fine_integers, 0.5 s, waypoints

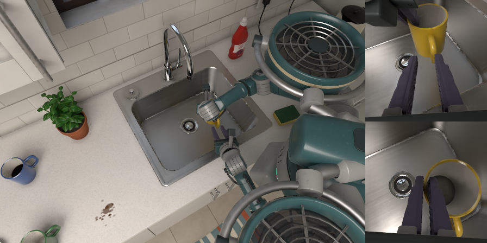R 385 -286 209, 11 -55 -83, -97 -22 2, 8. L 314 -193 219, 35 -77 -53, -91 -41 0, 26. Camera 336 287 1141, 12 -46 -88, -97 -26 0
38464,-28561,20917,21069,-16666,6216,785,31392,-19307,21869,19845,-12814,11000,2568

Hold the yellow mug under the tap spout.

38619,-27750,21814,20770,-16874,6151,34,31283,-19483,21802,19828,-12995,10969,2567
